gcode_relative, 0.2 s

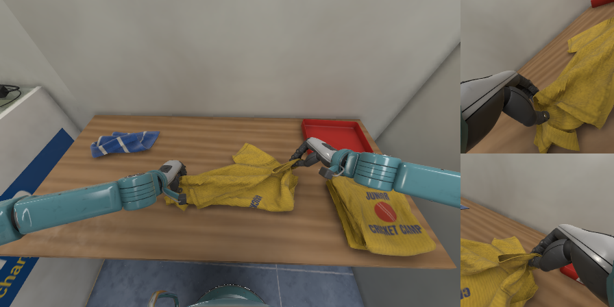R 491 -201 122, 19 43 -89, 98 0 20, 0, tips 15 39 125, 22 49 125, 4 46 125. L 460 164 44, 12 -8 -99, -99 4 -13, 32, tips 15 -24 124, 21 -70 125, 4 -71 125. Base. Head 0 50. Camera 138 0 580, 64 0 -77, 0 -100 0

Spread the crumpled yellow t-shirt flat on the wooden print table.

T2 G91 G1 X-0.1 Y3.9 Z19.3 A2.2 B1.6 C1.6 S31.4
